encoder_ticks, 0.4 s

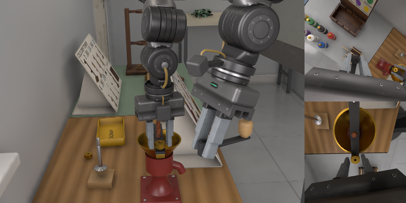R joints 97 -8 -110 83 -70 9 92, 490 41 194, 0 0 -100, -100 0 0, 35. L joints 124 40 -124 133 -68 -9 9, 477 296 317, 35 7 -94, 19 -98 0, 23. Torso joints 776. Base. Camera 683 793 618, -21 -90 -38, -97 24 -3
3149,1957,793,2995,1256,2148,3092,35,3459,2508,637,3565,1272,1946,2148,23,776,0,0,2048

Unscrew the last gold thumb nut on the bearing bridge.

3151,1956,790,2999,1258,2149,3244,0,3460,2508,637,3566,1271,1947,2148,0,776,0,0,2048
